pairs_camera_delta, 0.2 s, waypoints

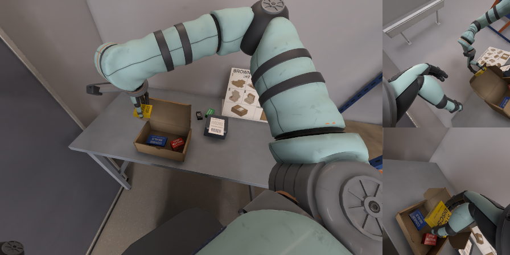R -167 -66 443, -5 70 72, -9 -72 69, 49, tips 14 6 105, 17 67 105, 3 67 105. L -407 4 241, 37 3 93, -41 90 13, 65, tips 12 0 105, 18 -78 105, 4 -78 105. Base. Head -30 43. Camera 571, 5 -66 -75

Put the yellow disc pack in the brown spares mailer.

R: position x=-25 y=+33 z=+43 rotation rx=+3.8 ry=-2.4 rz=+0.1 grip=-15 thumb thumb_x=+0 thumb_y=+20 thumb_z=-2 index index_x=+0 index_y=-13 index_z=-2 middle middle_x=+0 middle_y=-7 middle_z=-1 | L: position x=+0 y=+0 z=+0 grip=-1 thumb thumb_x=+0 thumb_y=+0 thumb_z=+0 index index_x=+0 index_y=+0 index_z=+0 middle middle_x=+0 middle_y=-1 middle_z=+0 | base forward=+0 left=+0 turn_left=+0.0
